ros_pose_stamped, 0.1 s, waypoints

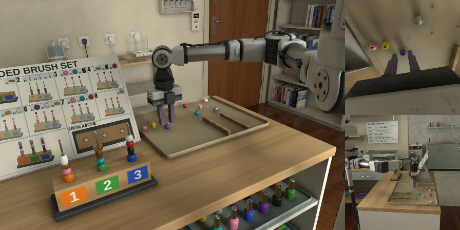R 756 122 37, 1 -2 -100, 0 -100 2, 28. Base. Camera -18 516 426, 81 -44 -39, -49 -87 -3
pose: {position: {x: 0.7563, y: 0.1218, z: 0.0371}, orientation: {x: 1.000, y: 0.001, z: 0.004, w: 0.011}}
gripper: {position: 0.0279}
base: {forward: 0.0000, left: 0.0000, turn_left: 0.000}

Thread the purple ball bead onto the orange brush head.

pose: {position: {x: 0.7563, y: 0.1218, z: 0.0231}, orientation: {x: 1.000, y: 0.000, z: 0.004, w: 0.011}}
base: {forward: -0.0001, left: 0.0001, turn_left: 0.000}
